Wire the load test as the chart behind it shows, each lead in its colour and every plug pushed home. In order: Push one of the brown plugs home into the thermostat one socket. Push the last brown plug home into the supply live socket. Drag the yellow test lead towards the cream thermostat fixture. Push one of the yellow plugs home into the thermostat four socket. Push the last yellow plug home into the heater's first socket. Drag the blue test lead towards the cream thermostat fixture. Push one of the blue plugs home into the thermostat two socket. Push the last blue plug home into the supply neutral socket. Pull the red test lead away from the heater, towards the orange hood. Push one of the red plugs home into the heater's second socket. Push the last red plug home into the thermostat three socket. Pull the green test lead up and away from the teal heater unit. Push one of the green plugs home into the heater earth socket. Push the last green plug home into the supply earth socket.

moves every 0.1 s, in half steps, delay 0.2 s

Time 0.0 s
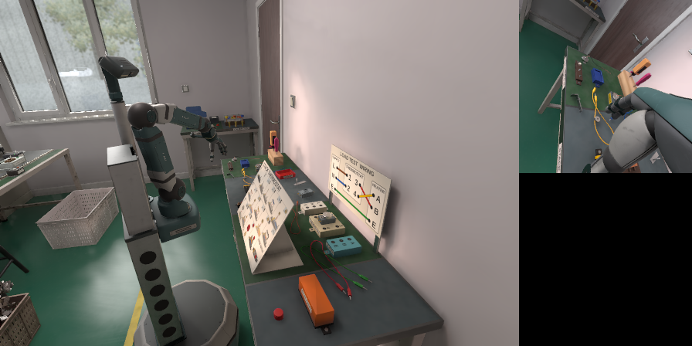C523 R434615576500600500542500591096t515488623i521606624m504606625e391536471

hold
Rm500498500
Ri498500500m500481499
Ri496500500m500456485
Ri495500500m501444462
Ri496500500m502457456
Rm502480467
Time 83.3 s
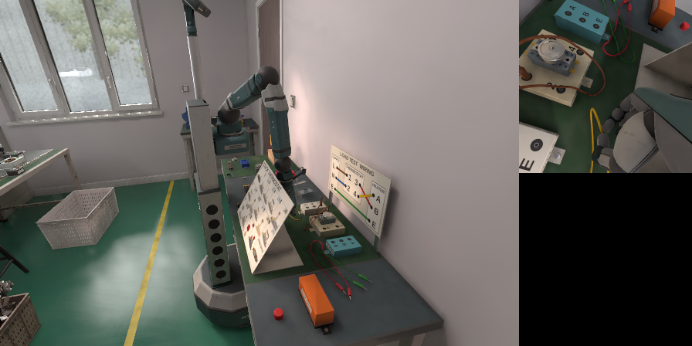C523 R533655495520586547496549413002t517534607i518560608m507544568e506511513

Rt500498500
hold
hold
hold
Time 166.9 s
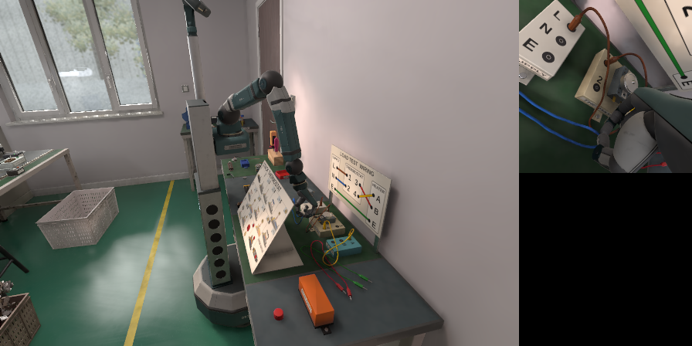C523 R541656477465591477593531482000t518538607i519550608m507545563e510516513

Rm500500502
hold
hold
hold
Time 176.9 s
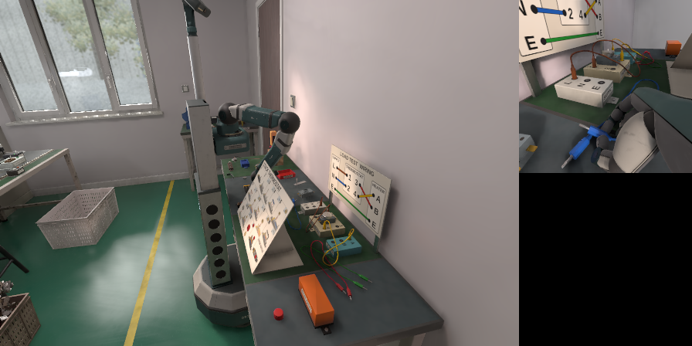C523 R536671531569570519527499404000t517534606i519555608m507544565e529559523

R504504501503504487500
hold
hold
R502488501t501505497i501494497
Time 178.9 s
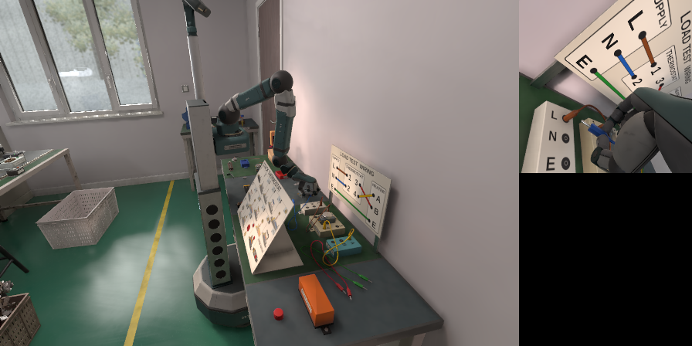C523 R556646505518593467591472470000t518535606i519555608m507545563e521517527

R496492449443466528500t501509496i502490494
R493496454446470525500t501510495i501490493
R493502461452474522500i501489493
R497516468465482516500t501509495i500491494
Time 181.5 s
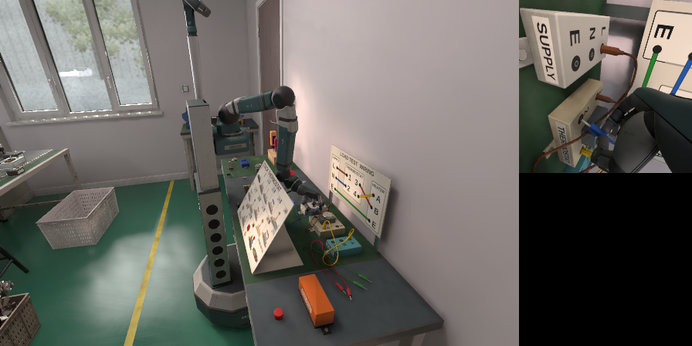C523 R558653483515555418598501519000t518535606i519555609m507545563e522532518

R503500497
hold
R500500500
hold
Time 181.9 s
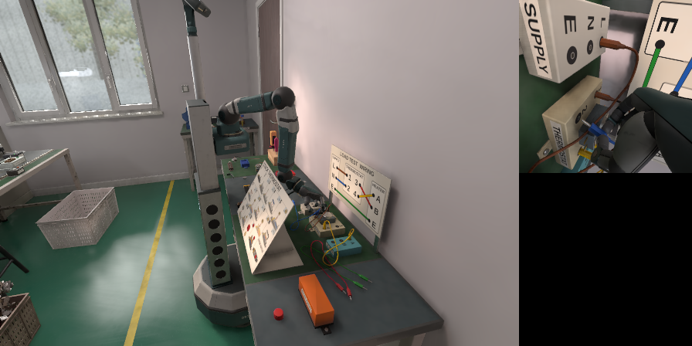C523 R560653481515555418598501519000t518535606i519555609m507545563e522532518

R500502500501502498500
R498506500503502495500
R498506500503502497500
R500506500
R500504500
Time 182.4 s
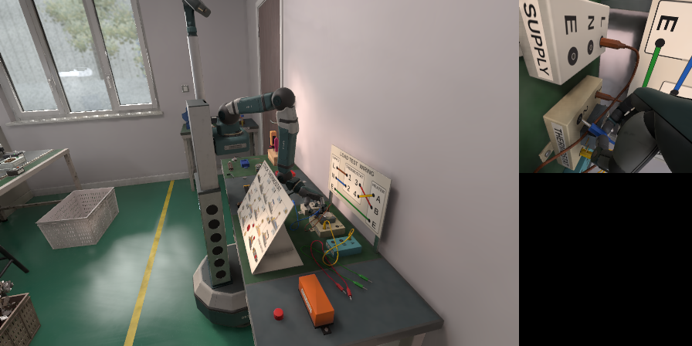C523 R560654481515556418598499518000t518535606i519555609m507545563e522533517

R499506502
R500506502
R500506502
hold
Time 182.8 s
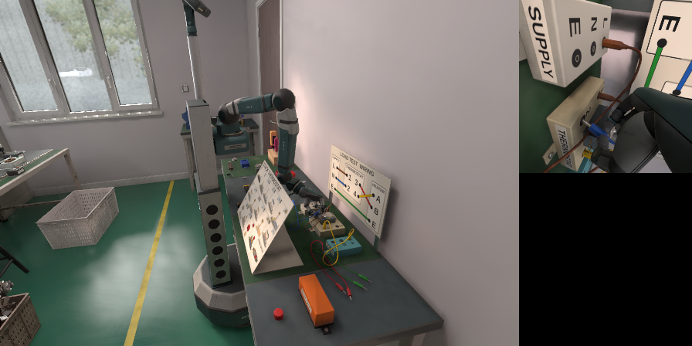C523 R559655481515556419598499517000t518535606i519555609m507545563e523534517

Rt501505498i502493496
Rt501506497i502492495
Rt502507496i502491494
Rt501508496i501490494
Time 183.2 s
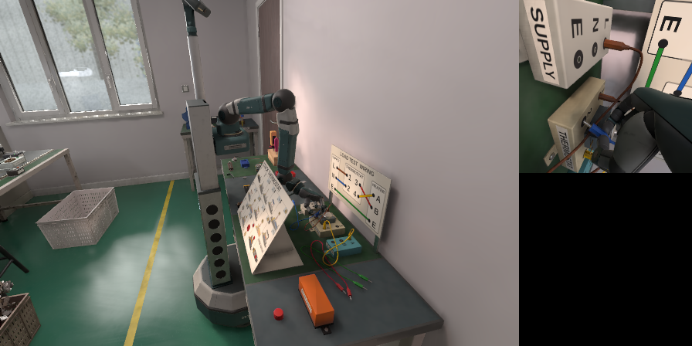C523 R560655481515556419598498518000t517535606i519555609m507545563e523535517

Rt502510495i501489493
R497502505
R497500507498498499500
R498498509
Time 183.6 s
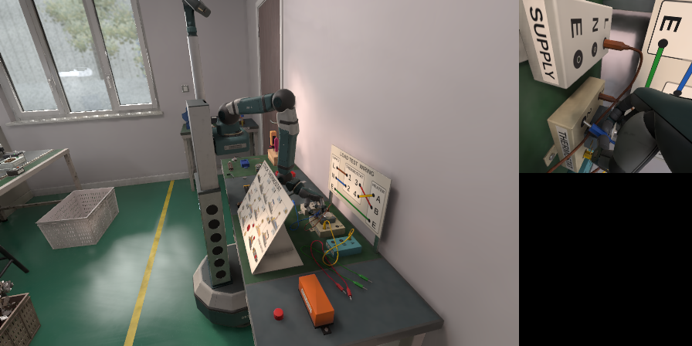C523 R560655481515556419598498518000t517535606i519555608m507545563e523534517

R496500511500498500500
R496500511
R498500511
R498500511500498500500
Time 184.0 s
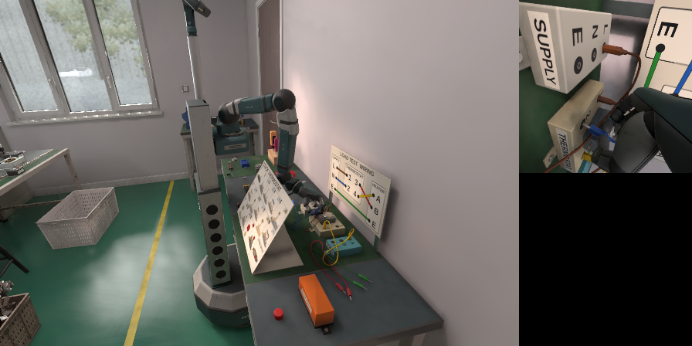C523 R559655483517555418598498519000t518535606i519554608m507545563e523535518

R498500511
R498504509507502503500
R499506504515506503500
R499506502521510503500t501511494i502488492
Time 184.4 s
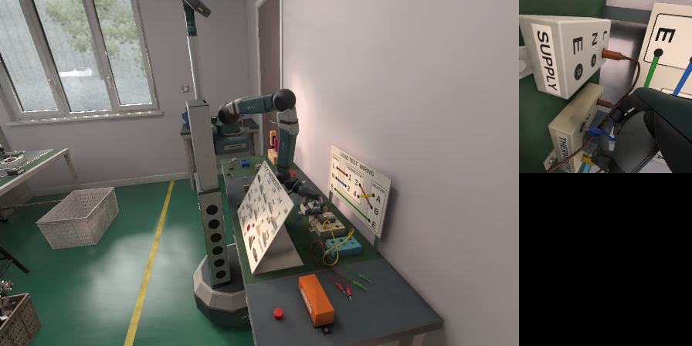C523 R559655485517556419598498519000t517535606i519555609m507545563e524534519

R500506502526512504500
R500504502528512504500
R498504500526512504500
R498504500515508503500
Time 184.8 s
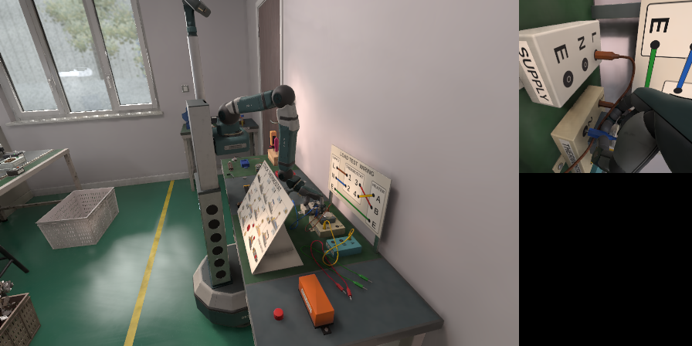C523 R559656485511568428599498512001t517535606i520555609m507545563e523531519

hold
hold
R498508500t503513493i501486491
R496512501t504516491i502484489
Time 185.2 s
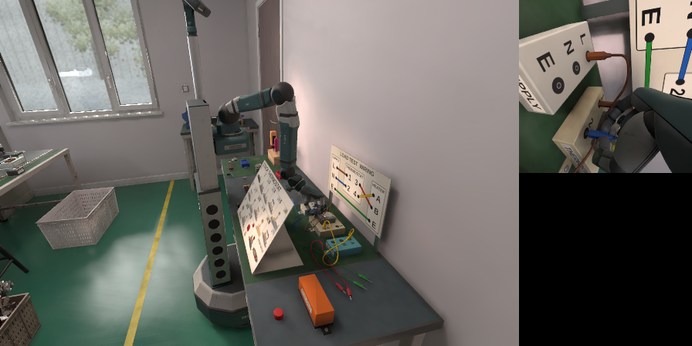C523 R559657485507574434600498507001t516535606i520555609m507545563e522528519

R496516501i502483489
R496516499t504516491
R495514497500502502500
R497514495
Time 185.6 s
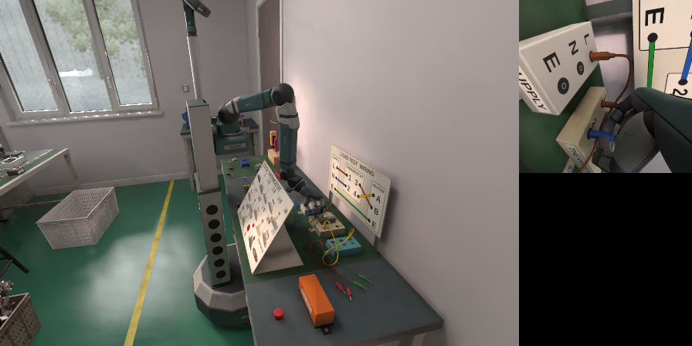C523 R559658486506574434600498507001t516535606i519555609m507545563e522529519

R499516496
R501516496500500502500
R501516498
hold
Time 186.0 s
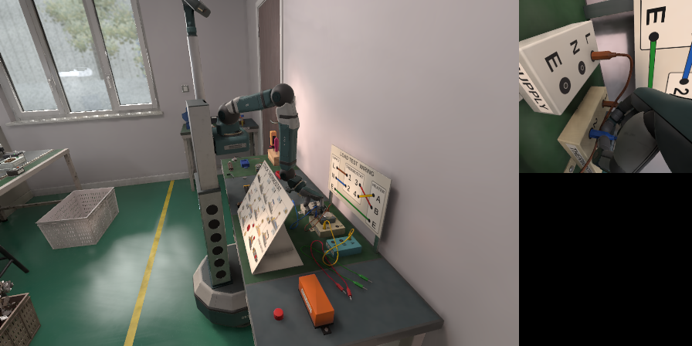C523 R558658485506575434600497507001t516535606i519555609m507545563e522529519

R500516500
hold
R498516499
R497516497
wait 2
R497518497
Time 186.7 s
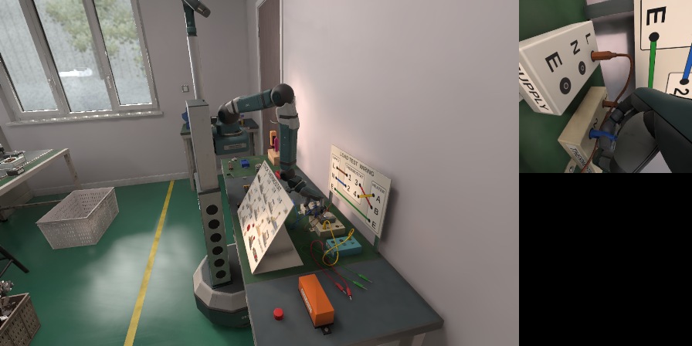C523 R559659486506575434600498507001t516535606i519555609m507545563e522529519

R497520497
R495520497
R493522496
R494522493500502502500
R496522491
R498522492
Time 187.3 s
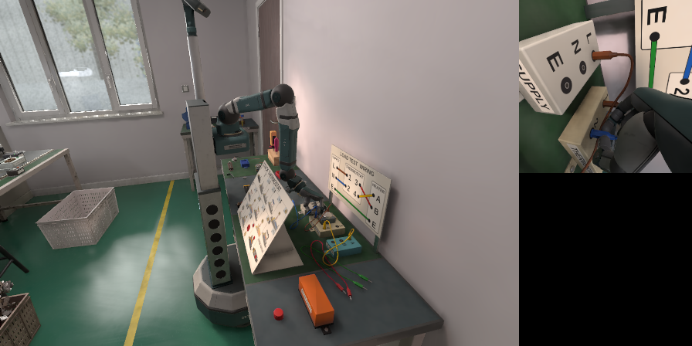C523 R558659485506574434600497507000t516535605i519556608m507545563e522530518

R501522494
R501522496
R501522498500500502500
R500522498
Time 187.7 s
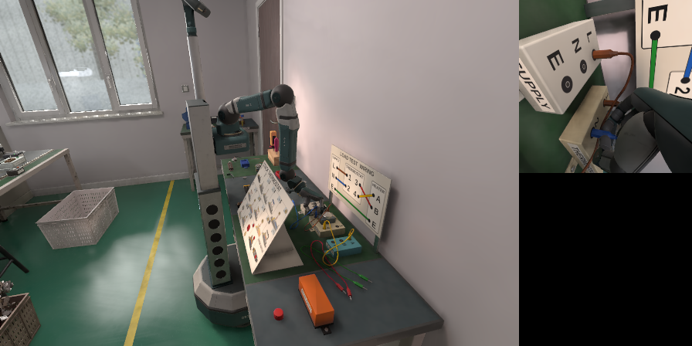C523 R558659485506575434600497506000t516535605i519556608m507545563e522530518

R498522499
R495522497
R493522496
R495522495
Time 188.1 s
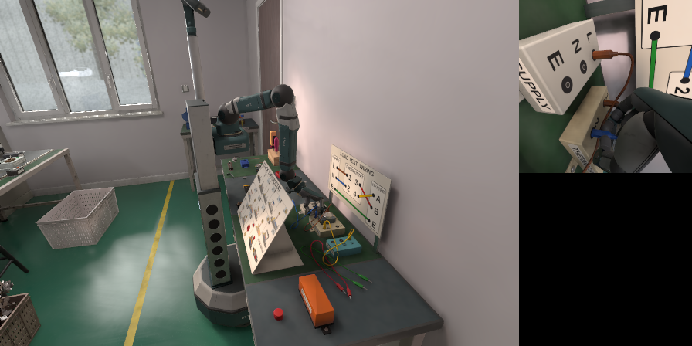C523 R558659485507575434600497506000t515535605i519556608m507545563e522530518

R497522495
hold
hold
hold
R497524497
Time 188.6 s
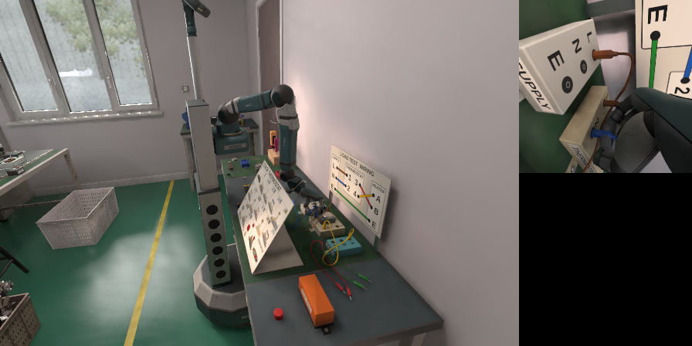C523 R558659485507574434600497506000t515535605i519556608m507545563e522530518

R495526497
R493526496
R494528493
R496528491501502504500
R498528490
R502528491
R503526495500500502500
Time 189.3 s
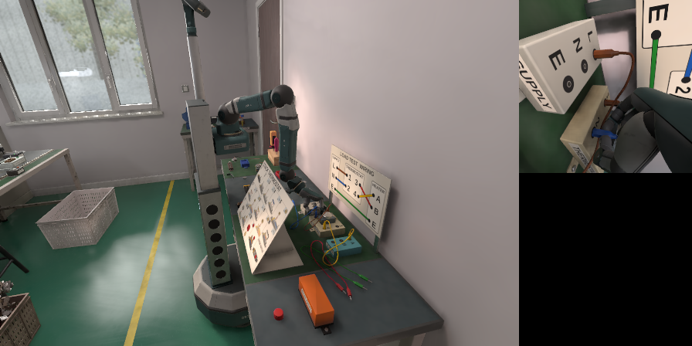C523 R558659485506575434600497506000t515536604i519556608m507545563e522531518

R503526497500498502500
R500526498
R498526499
R493526497
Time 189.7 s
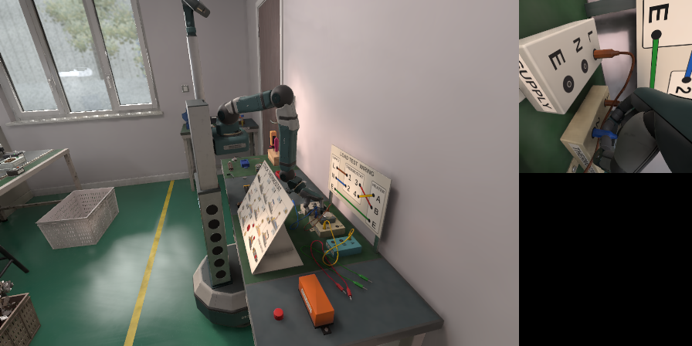C523 R558660485506575434600497506000t515535604i519556608m507546562e522531518

R493526496500502502500
hold
R497526495501500504500
hold
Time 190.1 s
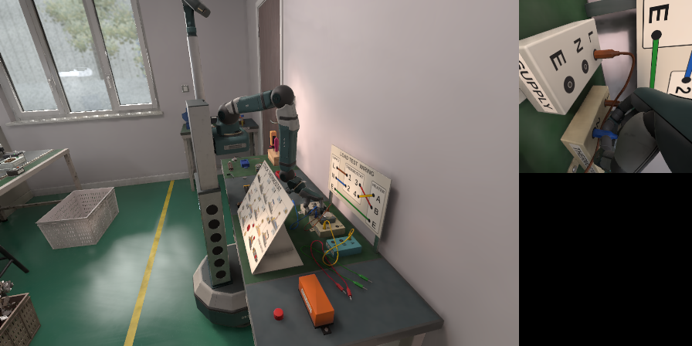C523 R558660485507575434600496506000t515536604i519556608m507546562e522531518

hold
R499516496
R500508500
R500500502500498502500
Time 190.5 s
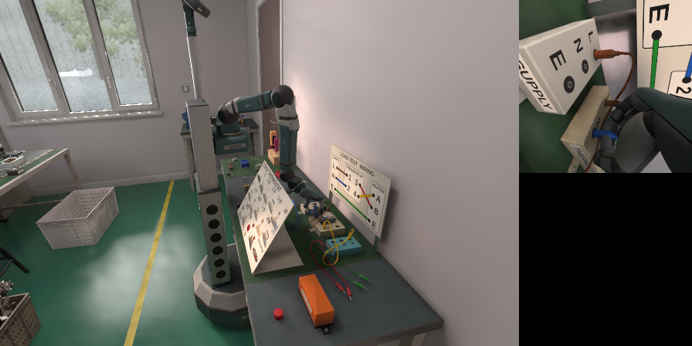C523 R558660485506575434600497506000t515536605i519556608m507546563e522531518

R500494502
R500496502
R500498500
Rt503515492i503485490
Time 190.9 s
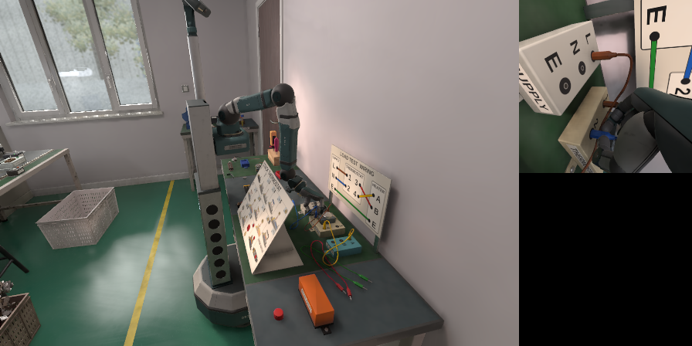C523 R559659486506575434600498507000t516535607i519555609m507546563e522529519

Rt503516491i504484489
hold
Rt502512494i502490492m500499503
Rt501502499i500502497m500500504
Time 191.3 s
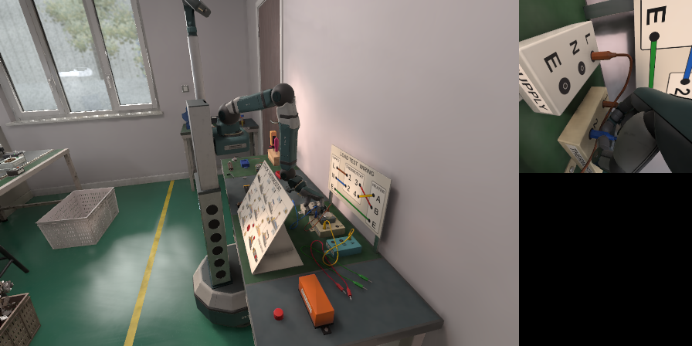C523 R559659486506575434600498507000t517534607i519554609m507546563e522529519

Rt501494500i499510498m500498511
Rt500492501i495511499
Rt500492501i497511500m499499510
Rt500497500i499504501
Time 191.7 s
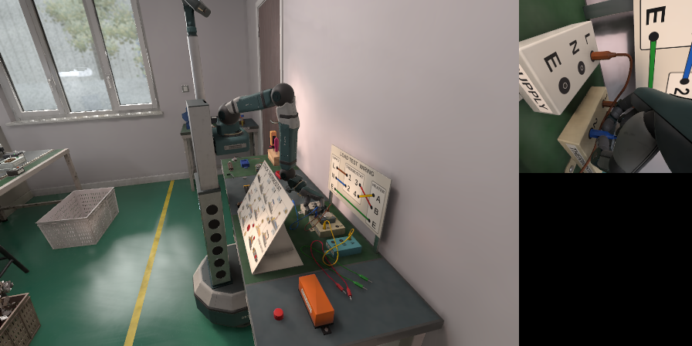C523 R558658486506575434600498507004t517532606i519560607m507544569e522529519

Ri500501500m499501505
hold
Ri500499500m500502503
hold
